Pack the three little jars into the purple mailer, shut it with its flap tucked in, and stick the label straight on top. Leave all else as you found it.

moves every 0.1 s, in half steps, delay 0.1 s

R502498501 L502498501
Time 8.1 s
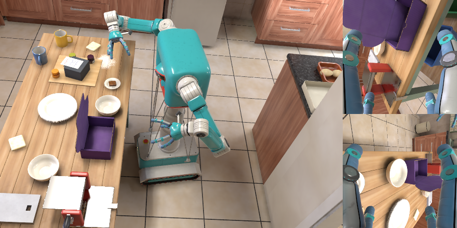C549 R460796608527557422429458444126t500427623i572500623m500572623r428500623e457811704 L521803477413547513531533589126t500573623i573500623m500427623r427500623e604838488

R502492501 L502492501
R502480501e501484498 L502480501e485494495
R500464500e502468499 L500466500e476484495
R500452500e502456499 L500454500e477472493
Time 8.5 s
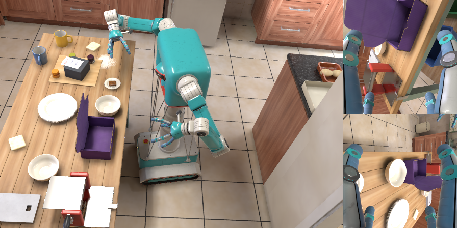C549 R460793608527557422429458444126t500427623i572500623m500572623r428500623e457810704 L521800477413547513531533589126t500573623i573500623m500427623r427500623e602837487

R502446501e501452496 L502446501e481462488
R502450501e501456498 L502448501e484462491
R500456500e502460499 L500456500e488464497
R500458500e502460501 L500456500e490466499
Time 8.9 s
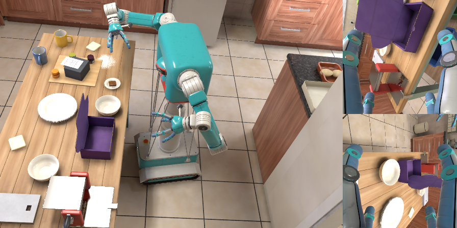C549 R460782608527557422429458444126t500427623i572500623m500572623r428500623e457800703 L521790477413547513531533589126t500573623i573500623m500427623r427500623e598829485

R502458501e502460501 L502456501e490464499
R502456501e502460499 L502456501e490464499
R500460500e502462501 L500460500e489468501
R500472500e505470504 L500472500e490478507
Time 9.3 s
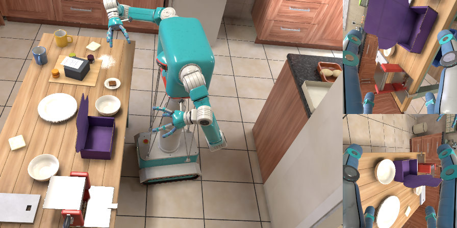C549 R460773608527557422429458444126t500427623i572500623m500572623r428500623e458791703 L521781477413547513531533589126t500573623i573500623m500427623r427500623e596821484

Re503488503 Le490494505
hold
hold
hold
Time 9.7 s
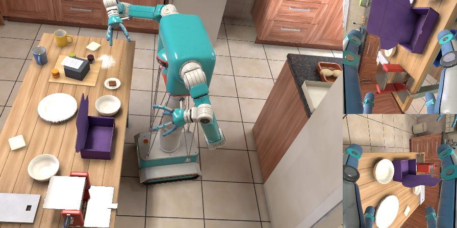C549 R460771608527557422429458444126t500427623i572500623m500572623r428500623e458787703 L521779477413547513531533589126t500573623i573500623m500427623r427500623e594819485

hold
R480510490495504515500t500505500i495500500m500495500r505500500
R456526479493508531500t500512500i488500500m500488500r512500500
R444532477493508540500t500511500i489500500m500489500r511500500
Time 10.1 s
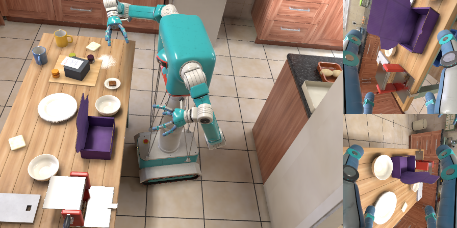C549 R457773606521557421431451446125t500431624i569500624m500569624r431500624e458787703 L521778477413547513531533589126t500573623i573500623m500427623r427500623e594818485

R440532478491508543500t500509499i490500499m500490499r510500499
R435534481491510545500t500506499i490500499m500490499r510500499
R432534484492510548500t500505500i489500500m500489500r511500500
R428532489494508550500t500505500i488500500m500488500r512500500
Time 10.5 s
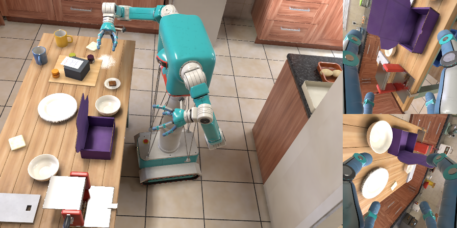C549 R442781601497556417448428454098t500443623i555500623m500555623r445500623e460792703 L521778477413547513531533589126t500573623i573500623m500427623r427500623e594818485

R427530493495508553500t500506500i488500500m500488500r512500500
R427530499499506554500t500508500i488500500m500488500r512500500
R430526503501504554500t500509500i495500500m500495500r505500500
R431522507503504555500t500509500i495500500m500495500r505500500
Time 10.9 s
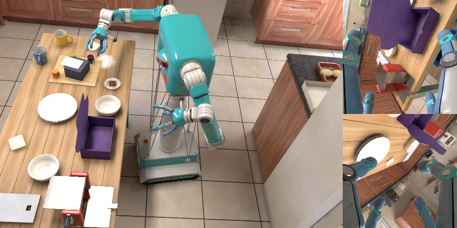C549 R426788600473548417478413457076t500451623i541500623m500541623r459500623e462797704 L521778477413547513531533589126t500573623i573500623m500427623r427500623e594818485

R435520510503504555500t500508500i496500500m500496500r504500500
R442516512505502554500t500502500i495500499m500495499r505500499
R445514515507502554500t500511498i482500496m500482496r518500496
R451510517509500555500t500503500i499500500m500499500r501500500
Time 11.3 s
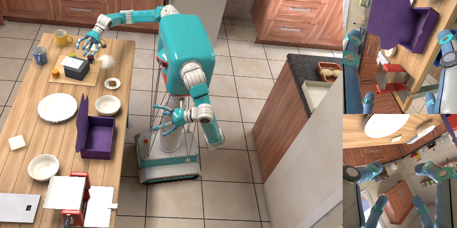C549 R411792603454536419514413453063t500459623i536500623m500536623r464500623e464801706 L521778477413547513531533589126t500573623i573500623m500427623r427500623e594818485

R455508520510498553500t500511498i489500497m500489497r511500497
R458506521511498553500t500499501i507500502m500507502r493500502
R463506520514498552500
R469504520516496553500i508500502m500508502r492500502
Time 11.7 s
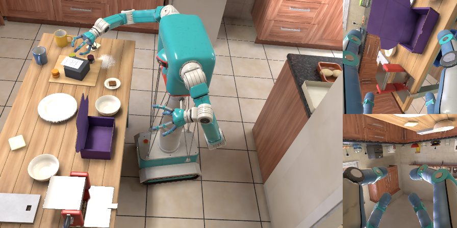C549 R401794607443522421548430447051t500466622i530500622m500530622r470500622e466802709 L521778477413547513531533589126t500573623i573500623m500427623r427500623e594818485

R471500521516494551500
R475500522516494551500
R479500521517494549500
R484502520519492549500
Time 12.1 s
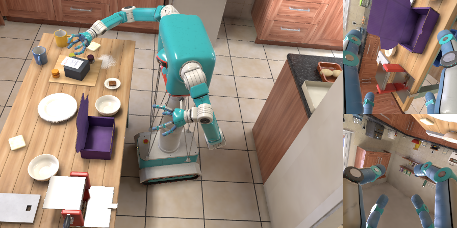C549 R395794612441510420572461442059t500464623i536500623m500536623r464500623e467799713 L521778477413547513531533589126t500573623i573500623m500427623r427500623e594818485

R486498521521492550500
R488498519523492549500
R490502520524490547500
R492502519524488547500
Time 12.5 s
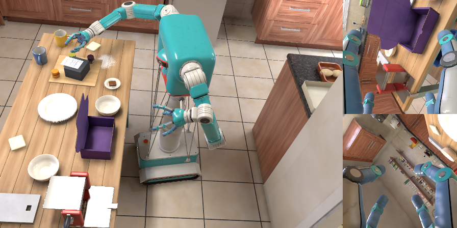C549 R392795616444502417583500444059t500464623i536500623m500536623r464500623e467794717 L521778477413547513531533589126t500573623i573500623m500427623r427500623e594818485

R494502519524488547500
R496502520526488547500
R498504520526488545500
R500506521526488545500
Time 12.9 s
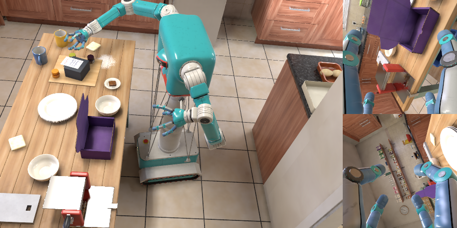C549 R391796620452500413580540456059t500464623i536500623m500536623r464500623e466787719 L521778477413547513531533589126t500573623i573500623m500427623r427500623e594818485

R500508521527486543500
R500508523529486544500
R500508523531486543500
R499512525531484543500
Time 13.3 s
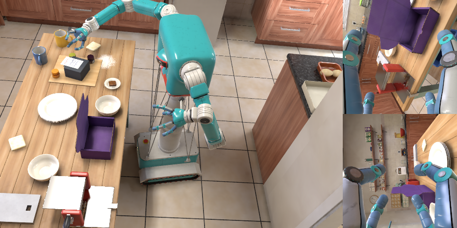C549 R391798625460505409565572475059t500464623i536500623m500536623r464500623e466783720 L521778477413547513531533589126t500573623i573500623m500427623r427500623e594818485

R499512525532484541500
R499514525532484539500
R498514529532482539500
R497516530532482539500
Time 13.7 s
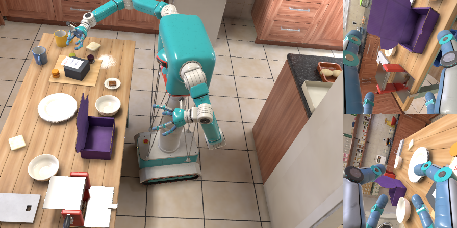C549 R390802630468517407541591503059t500464623i536500623m500536623r464500623e465778721 L521778477413547513531533589126t500573623i573500623m500427623r427500623e594818485

R497516530533482537500e495472496
R495516532535480537500
R494518534537480536500
R494520536538480534500
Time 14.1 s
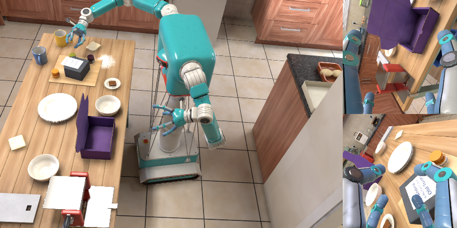C549 R389806637474533409512594531059t500464623i536500623m500536623r464500623e465772720 L521778477413547513531533589126t500573623i573500623m500427623r427500623e594818485

R491520537537478532500
R491520537539476532500
R492522535539476530500
R491522537540476528500
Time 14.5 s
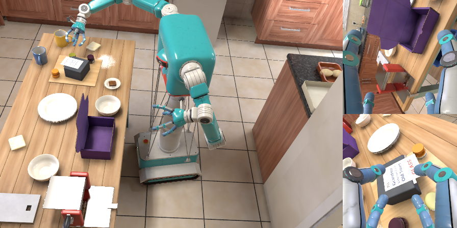C549 R388812645478553418482581557059t500464623i536500623m500536623r464500623e464768719 L521778477413547513531533589126t500573623i573500623m500427623r427500623e594818485

R491524537538476526500
R490524533539476524500
R492524529538474519500
R495524526537474517500
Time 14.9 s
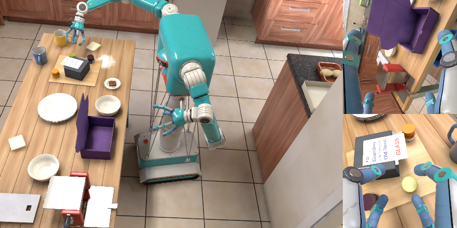C549 R386818653481571433458556571059t500464623i536500623m500536623r464500623e462765716 L521778477413547513531533589126t500573623i573500623m500427623r427500623e594818485

R496524522533476516500
R495524517531478513500
R499524512531478509500
R500524506527478508500e488492471
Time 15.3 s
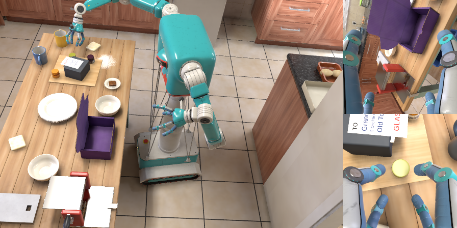C549 R384824658483585449440532573059t500464623i536500623m500536623r464500623e460763711 L521778477413547513531533589126t500573623i573500623m500427623r427500623e594818485

R501522504523478507500
R501512504515488505500
hold
R502498501500500500500
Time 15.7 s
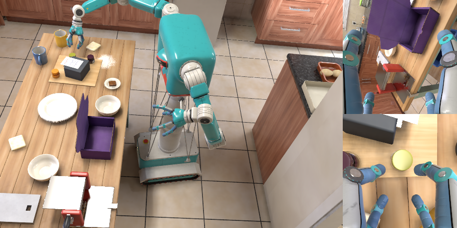C549 R384829659485591460430519569059t500464623i536500623m500536623r464500623e458762706 L521779477413547513531533589126t500573623i573500623m500427623r427500623e594818485

hold
hold
R501496498
hold
hold
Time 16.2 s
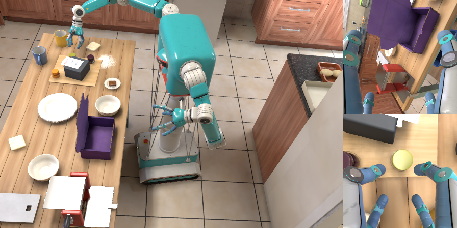C549 R384829659486591460430519569059t500464623i536500623m500536623r464500623e458762706 L521778477413547513531533589126t500573623i573500623m500427623r427500623e594818485

R502494499
hold
hold
hold
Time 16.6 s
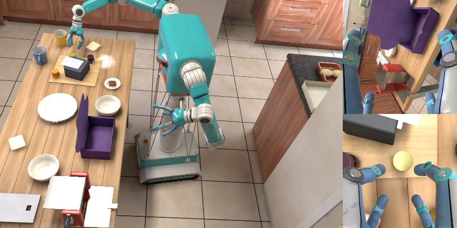C549 R385828659486591460430519569059t500464623i536500623m500536623r464500623e458762706 L521778477413547513531533589126t500573623i573500623m500427623r427500623e594818485

R498516487
R493534473
R493540469 L500498500
R493538473
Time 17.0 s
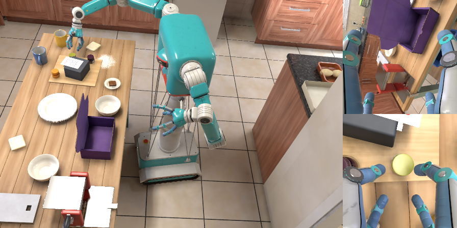C549 R384832656486590460430519569059t500464623i536500623m500536623r464500623e456765703 L521778477413547513531533589126t500573623i573500623m500427623r427500623e594818485

R494536479502500501500
R494534484
R496532484
R496530484
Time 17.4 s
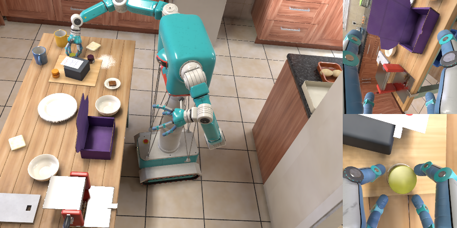C549 R382841651486591461430519569059t500464623i536500623m500536623r464500623e454771697 L521778477413547513531533589126t500573623i573500623m500427623r427500623e594818485

R498518491
hold
hold
Rr499500500
hold
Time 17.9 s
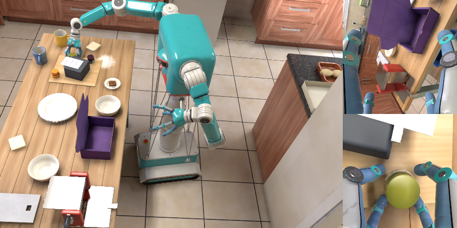C549 R381845649486591461430519569059t500464623i536500623m500536623r465500623e454774694 L521778477413547513531533589126t500573623i573500623m500427623r427500623e594818485

hold
R501498502r498500500
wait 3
Rt500505500i495500500m500495500r504500500
hold
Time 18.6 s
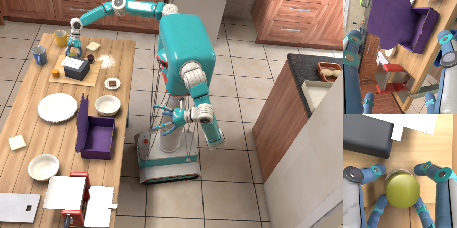C549 R381845649486591461430519569058t500464623i536500623m500536623r464500623e454774694 L521778477413547513531533589126t500573623i573500623m500427623r427500623e594818485

Rt500505500i495500500m500495500r504500500
R500498500t500505500i495500500m500495500r504500500
Rt500505500i495500500m500495500r504500500
Rt500505500i495500500m500495500r504500500
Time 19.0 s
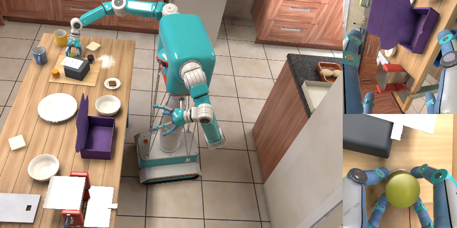C549 R381845650486591461430519569045t500471623i530500623m500530623r469500623e454775694 L521778477413547513531533589126t500573623i573500623m500427623r427500623e594818485

Rt500501500i495500500m500499500r499500500
Rt500503499i496500498m500495498r504500499
Rt500507497i490500496m500488496r511500497
Rt500512495i484500493m500482493r517500494
R501486504i484500494m500482493r517500494
R499464512
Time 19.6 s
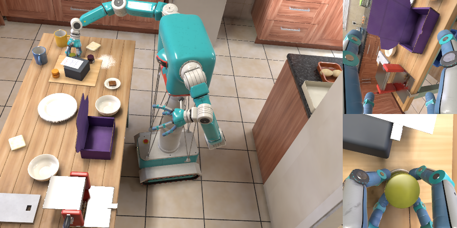C549 R381845649486591461430519569041t500473623i526500623m500528623r471500623e454775694 L521778477413547513531533589126t500573623i573500623m500427623r427500623e594818485

R496446520
R496442522
R499438518
R502426515
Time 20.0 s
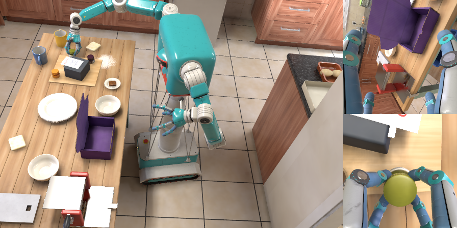C549 R381837653486591461430519569038t500475622i525500622m500527623r473500622e454770697 L521778477413547513531533589126t500573623i573500623m500427623r427500623e594818485

R508414507498502499500
R514404496e510440515
R518398489501502498500e512434508
R522398481501502498500
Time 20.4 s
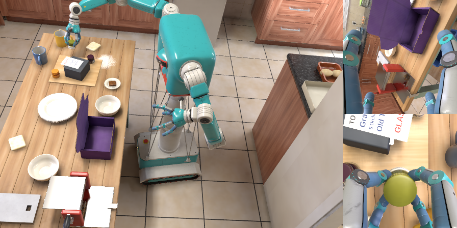C549 R382819654485590460431520570038t500475622i525500622m500527623r473500622e456759701 L521778477413547513531533589126t500573623i573500623m500427623r427500623e594818485

R523398480500504500500
R525400480500504500500
R525398480500504500500
R523398480502506501500
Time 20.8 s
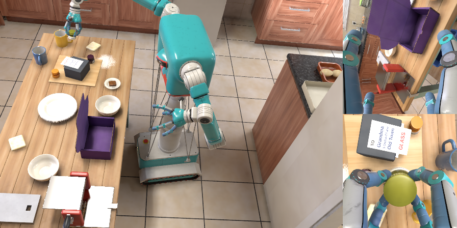C549 R387797650485591461433520571038t500475622i525500622m500526623r473500622e460746703 L521778477413547513531533589126t500573623i573500623m500427623r427500623e594818485

R517420484
R510460493
hold
hold
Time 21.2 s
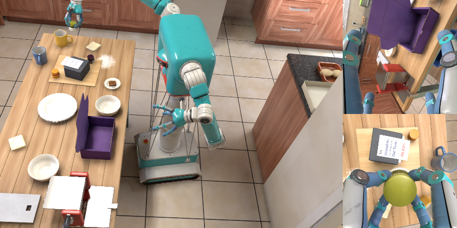C549 R391782647483591462435519573038t500475622i525500622m500526623r473500622e462738702 L521778477413547513531533589126t500573623i573500623m500427623r427500623e594818485

hold
B499500502
B498500508
B495500518
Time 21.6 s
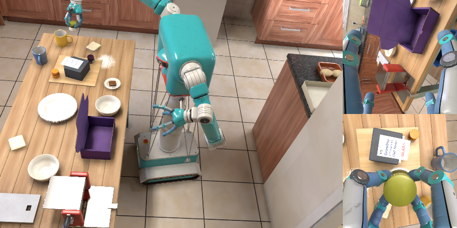C549 R390782647484591462435519573038t500475622i525500622m500526623r473500622e463738702 L521778477413547513531533589126t500573623i573500623m500427623r427500623e594818485

B492500528
R506494500 L508498500 B490501537
R502494499 B488502545
R499498498 B485502555
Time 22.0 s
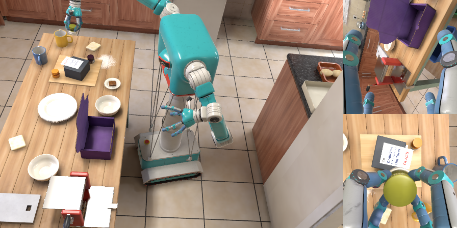C549 R392782637486591461430519569038t500475622i525500622m500526623r473500622e459738697 L534778477412547507525533591126t500573623i573500623m500427623r427500623e605818490

R501498498i487500495m499484494 L502498501 B483503564
Rm499484494 B481504573
R502494501m499484494 L504496501 B480505582
Rm499484494 B479506593
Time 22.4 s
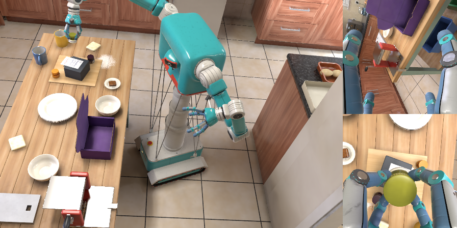C549 R396782617492591459421519558038t500475622i525500622m500526623r473500622e455738686 L560778478412547494512533594126t500573623i573500623m500427623r427500623e628818502

R501498498m499484494 L502498499 B479507602
R502498499m498484494 B478508608
Rm498484494 B478509611
Rm498484494 B479511611
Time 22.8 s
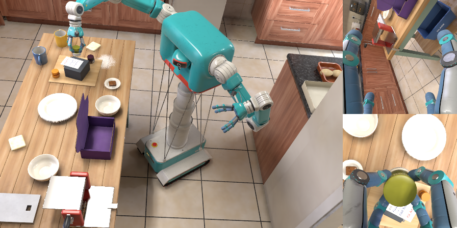C549 R407782588501591458411519541038t500475622i525500622m500526623r473500622e450738668 L596778487415547476492533594126t500573623i573500623m500427623r427500623e658818524

Rm498484494 B479512610
R498498499m498484494 B479513611
Rm498484494 B481515607
Rm498484494 B481516601
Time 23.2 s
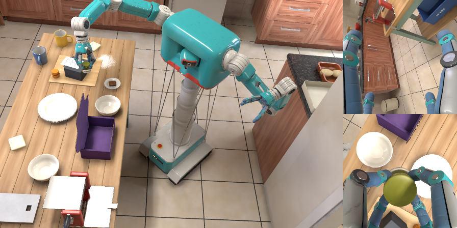C549 R425782558510591460404519518038t500475622i525500622m500526623r473500622e448738646 L633778504423547457470533590126t500573623i573500623m500427623r427500623e685818555

Rm498484494 B482517598
Rm498484494 B483519592
Rm498484494 B484521583
Rm498484494 B486522576
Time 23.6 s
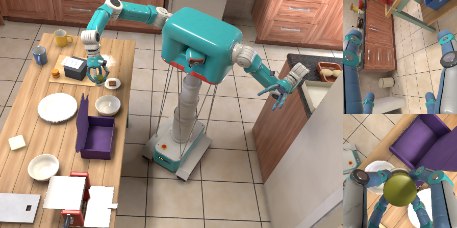C549 R445782536518591462402519499038t500475622i525500622m500526623r473500622e451738627 L660778524433547443453533582126t500573623i573500623m500427623r427500623e700818584

Rm498484494 B487523570
R499498502m498484494 B490524557
Rm498484494 L498498499 B492525545
Rm498484494 L499498498 B495526529
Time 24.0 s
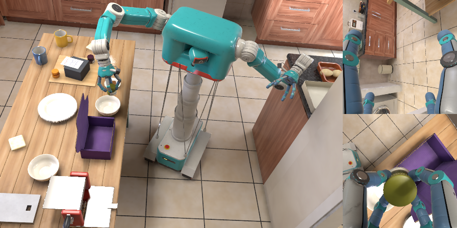C549 R461782523523591465403519485038t500475622i525500622m500526623r473500622e454738613 L675778540442547434442533575126t500573623i573500623m500427623r427500623e707818606

R498498501m498484494 B498527515
Rm498484494 L499498498 B504528506
R498496501m498484494 B513528499
Rm498484494 B523528492
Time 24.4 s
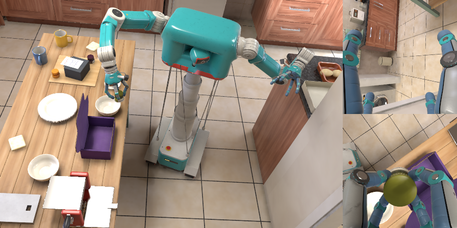C549 R471782512526591467405519477038t500475622i525500622m500526623r473500622e456738601 L683778548448547429436533569126t500573623i573500623m500427623r427500623e709818615

Rm498484494 B531527492
Rm498484494 B539526496
R500498500m498484494 B547526499
Rm498484494 B553526502
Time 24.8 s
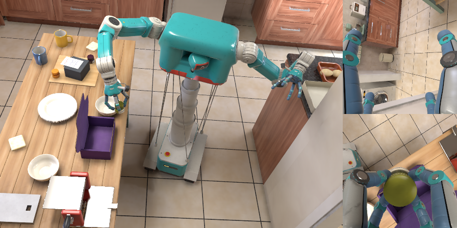C549 R472782493527591468406519473038t500475622i525500622m500526623r473500622e453738582 L682778538451547427433533566126t500573623i573500623m500427623r427500623e706818606

Rm497484494 B558525504
Rm497484494 B562525506
Rt500509497m497484494 B566524507
Rm497484494 B567524507
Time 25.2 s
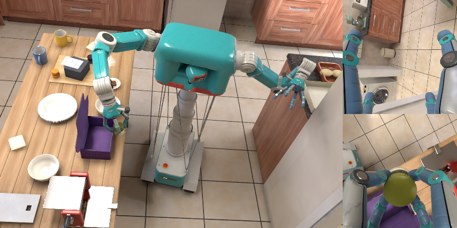C549 R475782461530591471408519466038t500475622i525500622m500526623r473500622e450738548 L682778520456547424429533562126t500573623i573500623m500427623r427500623e701818590

Rm497484494r515500494 B567524507
Rm497484494 B565524506
Rm497484494 B562524505
Rm497484494 B557524502
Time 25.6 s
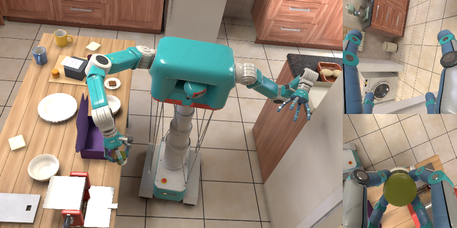C549 R482782423532591473411519459038t500475622i525500622m500526623r473500622e450738508 L683778499463548420424533555126t500573623i573500623m500427623r427500623e696818571

Rm497484494 B552524500
Ri488500496m497484494 B546524498
Rm497484494 B539524495
Rm497484494 B531524491
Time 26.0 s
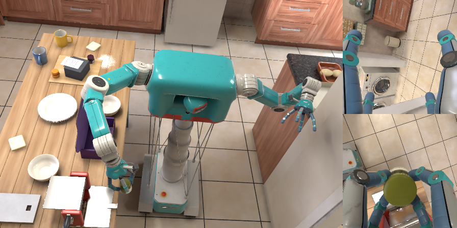C549 R489782393534591476414519453038t500475622i525500622m500526623r473500622e452738476 L684779482468548418420533550126t500573623i573500623m500427623r427500623e693818556

Rm497484494 B522524487
Rm497484494 L498496506 B513525484
Rm497484494
R498494506m497484494
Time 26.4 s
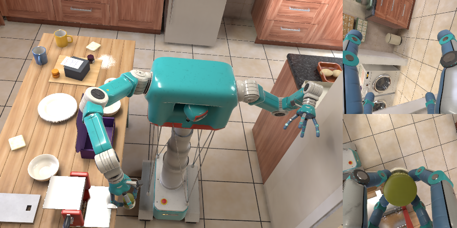C549 R493782380534591477415519451038t500475622i525500622m500526623r473500622e453738462 L685779475470548417419533548126t500573623i573500623m500427623r427500623e692818549

Rm497484494
Rm497484494
Rm497484494
Rm497484494 L501498502
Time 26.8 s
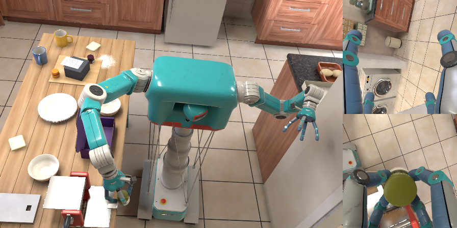C549 R488782383533591475413519454038t500475622i525500623m500526623r473500622e451738466 L684778471467547418421533551126t500573623i573500623m500427623r427500623e693818543

Rm497484494
Rm497484494
Rm497484494
Rm497484494
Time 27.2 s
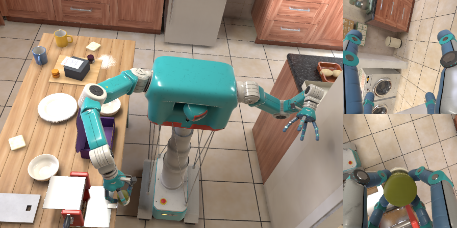C549 R488782384533591475413519454038t500475622i525500623m500526623r473500622e451738466 L684778471467547418421533551126t500573623i573500623m500427623r427500623e693818543

Rm497484494 B500500499
Rm497484494 B501500494
Rm497484494 B501500485
Rm497484494 B501500471
